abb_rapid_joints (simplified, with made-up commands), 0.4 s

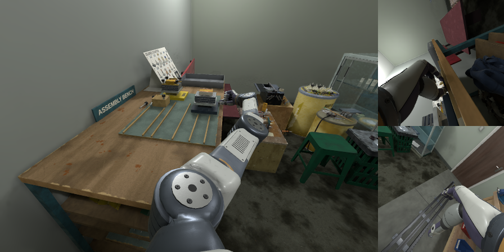R joints 96 15 -73 84 -121 94 -117, 625 1 110, 0 0 -100, 100 0 0, 96, tips 15 -12 123, 21 106 124, 4 106 125, -13 107 122, -28 104 102. L joints 77 44 77 22 -134 -41 -5, 359 951 19, -76 56 -33, -59 -81 0, 8, tips 15 -30 124, 16 -63 125, 6 -44 71, -10 -41 63, -21 -39 57. Torso joints 507. Base. Head 83 31. Camera 61 89 391, 10 85 -52, 99 -12 0
T_ROB_R: MoveAbsJ [96.1,14.6,-72.9,83.6,-120.6,94.2,-116.6], v10, fine, tool0;
T_ROB_R: g_MoveTo 96.0;
T_ROB_R: Set_thumb [14.9,-12.0,123.1];
T_ROB_R: Set_index [21.1,105.6,124.2];
T_ROB_R: Set_middle [3.9,106.3,125.3];
T_ROB_R: Set_ring [-12.5,106.7,121.6];
T_ROB_R: Set_little [-28.1,104.4,102.2];
T_ROB_L: MoveAbsJ [76.7,44.4,77.4,22.4,-133.6,-41.5,-5.0], v10, fine, tool0;
T_ROB_L: g_MoveTo 8.0;
T_ROB_L: Set_thumb [14.9,-30.1,124.0];
T_ROB_L: Set_index [15.6,-62.6,124.6];
T_ROB_L: Set_middle [6.3,-43.7,70.9];
T_ROB_L: Set_ring [-9.9,-40.6,62.7];
T_ROB_L: Set_little [-21.1,-39.3,56.7];
Set_torso [506.9];
Set_base [0.0,0.0,0.0];
Set_head [83.1,31.5];

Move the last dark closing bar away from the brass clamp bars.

T_ROB_L: MoveAbsJ [76.4,44.3,77.9,23.3,-133.2,-40.3,-5.7], v10, fine, tool0;
T_ROB_L: g_MoveTo 10.1;
T_ROB_L: Set_thumb [15.6,-29.8,124.1];
T_ROB_L: Set_index [15.1,-64.0,125.1];
T_ROB_L: Set_middle [6.3,-43.6,72.4];
T_ROB_L: Set_ring [-9.9,-40.7,64.1];
T_ROB_L: Set_little [-21.3,-39.3,58.4];
Set_base [0.1,-0.1,0.0];
